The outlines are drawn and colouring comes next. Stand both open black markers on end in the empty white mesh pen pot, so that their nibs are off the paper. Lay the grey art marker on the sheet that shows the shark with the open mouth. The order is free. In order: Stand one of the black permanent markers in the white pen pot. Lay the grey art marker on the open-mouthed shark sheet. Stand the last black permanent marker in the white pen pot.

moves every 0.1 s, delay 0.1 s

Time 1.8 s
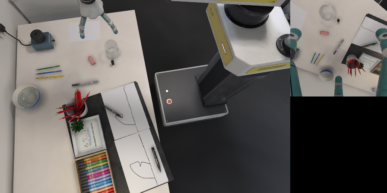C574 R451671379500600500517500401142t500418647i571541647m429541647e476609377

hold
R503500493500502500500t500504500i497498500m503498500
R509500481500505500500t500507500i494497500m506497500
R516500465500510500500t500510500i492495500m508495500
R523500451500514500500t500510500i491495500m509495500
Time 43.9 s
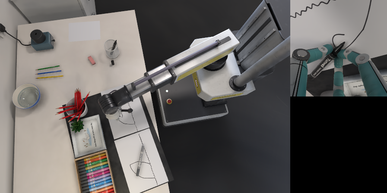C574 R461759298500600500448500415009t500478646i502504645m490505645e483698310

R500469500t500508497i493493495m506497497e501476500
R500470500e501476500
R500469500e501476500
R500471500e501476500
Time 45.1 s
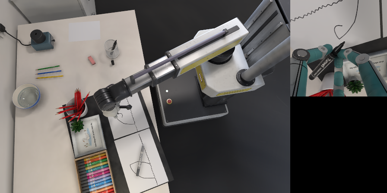C574 R461741298500600500448500415010t500478647i502504646m490506645e483679310

R511495505481511496500
R512491507476515495500
R509487511474517495500
R506482515474519496500
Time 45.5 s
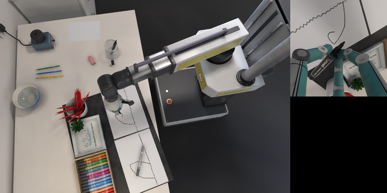C574 R466738299503596472434481427009t500478647i502504646m490506645e486679323

R500479520475520496500
R496475526476521497500
R491473533477522497500
R488471538478523498500
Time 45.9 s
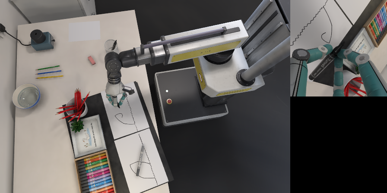C574 R465729307495581442416465458009t500478647i502504646m490506645e492679345

R485471545479523498500t500510496i490491493m508495495
R483471550480523499500t500511496i489491492m510494495
R482474554482523499500t500512495i489490491m510494494
R483476556484522500500
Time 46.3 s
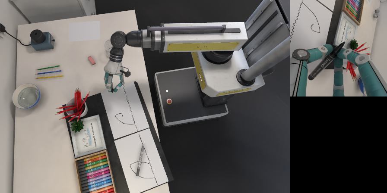C574 R459717325475562426408460497009t500478647i502504646m490505645e498679368

R484478558486521500500
R484480559487520501500i489491492
R485482558488519500500
R487484559489518501500
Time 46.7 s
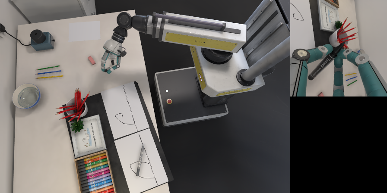C574 R452708348454548425412463531009t500478647i502504646m490505645e504679387

R489485560490517501500
R491486562491516501500
R492487562492516500500
R493488562492516500500
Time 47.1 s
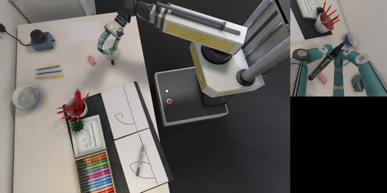C574 R447702373437537432422468555009t500478647i502504646m490505645e509679403

R495490557494514500500
R497492550495512500500
R499495538497509500500
R500497526497506501500t500508497i493493495m506497497
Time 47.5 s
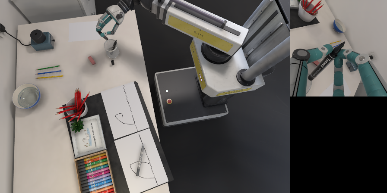C574 R445698395425531441434474570009t500478647i502504646m490505645e512679417

R500499513499503501500
hold
R500500500500501500500
hold
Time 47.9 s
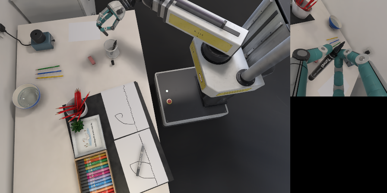C574 R445698400423530444437474573009t500478647i502504646m490506645e514679421

hold
R500501499
R500506500e499505500
R500513500e499513500
R500521500e499520500
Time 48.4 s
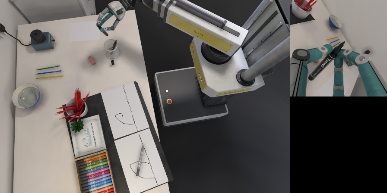C574 R445698400423530444437475574009t500478647i502504646m490506645e514680421

R500527500e499523500
R500532500e498525500
R500531500e498524500
R500529500e499524500
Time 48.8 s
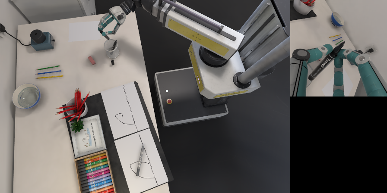C574 R445708400423531444437475573009t500478647i502504646m490506645e514689421

R500526500e499524500
R500527500e499524500
R500527500e499524500
R500528500e499524500
